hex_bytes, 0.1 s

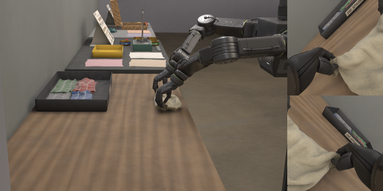R 90 535 1943, -1 100 0, -100 -1 -3, 0, tips 18 44 99, 19 55 106, 3 45 103, -10 45 102, -23 46 92. L 99 536 1743, 0 100 0, 100 0 3, 0, tips 13 -45 99, 21 -53 106, 3 -50 105, -10 -45 102, -23 -46 92. Base. Camera 570, 0 27 96, 100 -1 0

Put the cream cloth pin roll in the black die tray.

8027F47DF800800800FFF8008008008008008007FF7E77FE8008008008008008007FB7FF7E3800800800FFF800800800800800800800800800800800800800800800800800800
